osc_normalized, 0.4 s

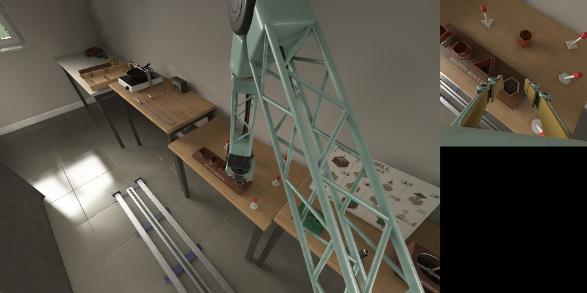R 665 267 73, 42 -1 -91, -3 -100 0, 66. Base. Head 14 45. Camera 59 231 889, 69 18 -70, 25 -97 0

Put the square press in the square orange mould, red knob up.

[0.330, -0.380, 0.171, -0.012, -0.009, -0.274, 0.47, 0.000, 0.000, 0.000, 0.000, 0.000]
